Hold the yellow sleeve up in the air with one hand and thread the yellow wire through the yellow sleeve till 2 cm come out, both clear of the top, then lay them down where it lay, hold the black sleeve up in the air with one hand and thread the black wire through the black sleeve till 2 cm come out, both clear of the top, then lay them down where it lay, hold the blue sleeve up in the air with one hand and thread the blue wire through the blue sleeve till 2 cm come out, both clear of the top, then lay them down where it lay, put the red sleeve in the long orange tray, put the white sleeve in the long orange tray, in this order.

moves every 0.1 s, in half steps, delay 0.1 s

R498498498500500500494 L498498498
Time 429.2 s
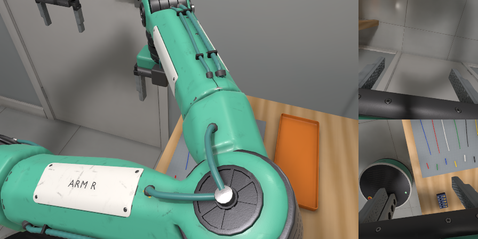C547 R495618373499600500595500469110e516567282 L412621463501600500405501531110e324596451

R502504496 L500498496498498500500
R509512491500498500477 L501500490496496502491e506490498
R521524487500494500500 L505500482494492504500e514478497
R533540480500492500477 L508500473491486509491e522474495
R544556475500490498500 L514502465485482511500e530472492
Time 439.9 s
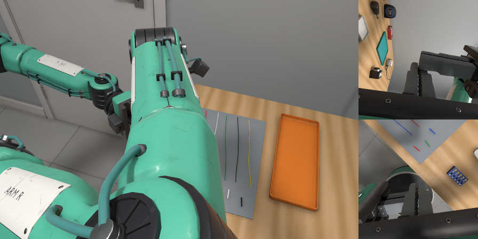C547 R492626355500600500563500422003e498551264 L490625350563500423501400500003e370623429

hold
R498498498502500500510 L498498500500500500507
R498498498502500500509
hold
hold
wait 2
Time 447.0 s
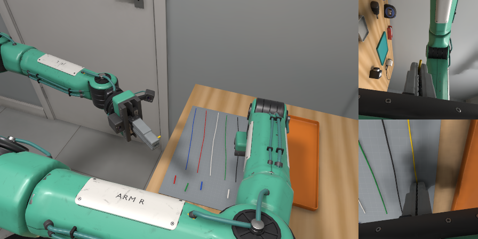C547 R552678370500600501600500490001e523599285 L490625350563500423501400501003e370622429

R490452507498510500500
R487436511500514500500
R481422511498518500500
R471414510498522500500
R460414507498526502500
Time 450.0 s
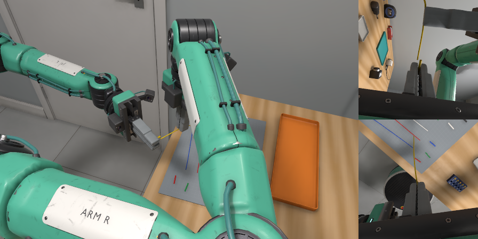C547 R503627363493600494561500421001e517581274 L490625350563500423501400500003e370622429

hold
R500498502
R502496504
R500494504
R496490502
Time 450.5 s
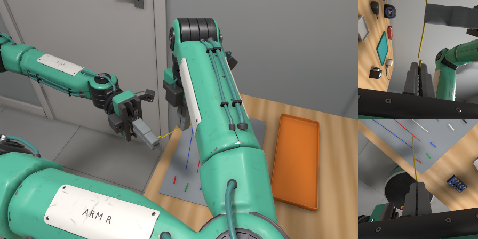C547 R504627364493600494561500421001e518582275 L490625350563500423501400501003e370622429

hold
R496494500
hold
R496498498
R494498496
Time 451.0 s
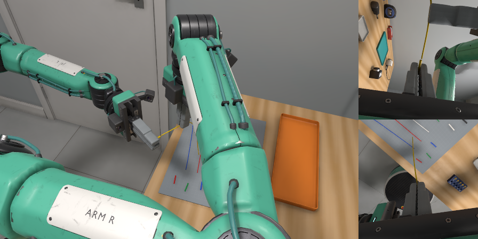C547 R504626365493600494561500421001e519584276 L490625350563500423501400501003e370622429

R492498495
R492498493
R490498493
R490498493
R490498493
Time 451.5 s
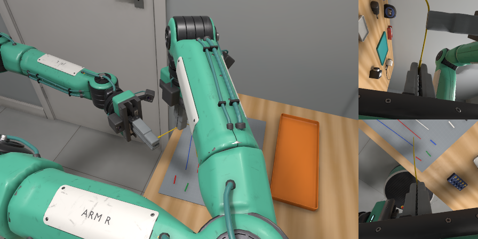C547 R502626363493600494561500421001e518582275 L490625350563500423501400500003e370622429

hold
hold
hold
hold
hold
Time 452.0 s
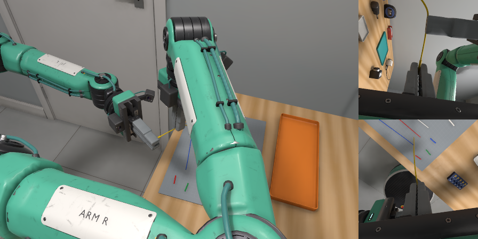C547 R501626363493600494561500421001e517581274 L490625350563500423501400501003e370622429

hold
hold
R492496497500498500500
R486496493500494500500
R481496487
R479496485502498498500
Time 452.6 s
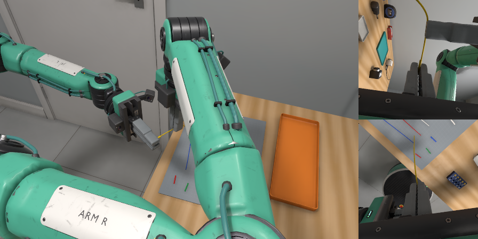C547 R500626362493600494563500422001e517581274 L490625350563500423501400501003e370622429

R479496483
R479498483502500498500
R481498485
R485496489
R487498491
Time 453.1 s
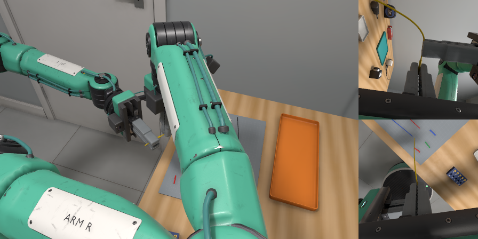C547 R495626358494600495563500423001e513576269 L490624350563500423501400500003e370622429

R492498495
R494496496
hold
R496498498502500498500
hold
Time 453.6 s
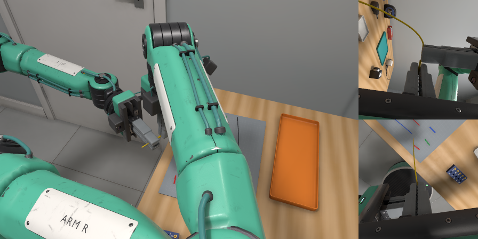C547 R494626357494600495563500422001e513575268 L490625350563500423501400501003e370622429

hold
hold
hold
hold
hold
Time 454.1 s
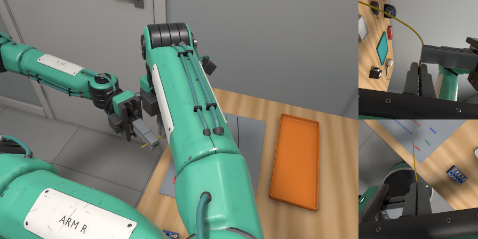C547 R494626357495600496563500422001e512575267 L490625350563500423501400501003e370622429

L498498498500500500517
hold
hold
hold
hold
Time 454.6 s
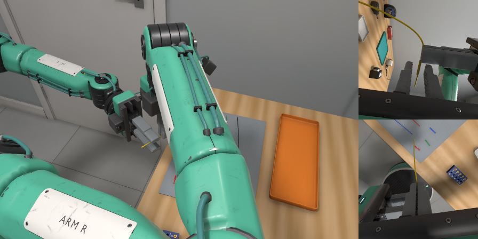C547 R494626357495600496563500422001e512575267 L491625350563500423501400501020e370622429

hold
hold
hold
hold
hold
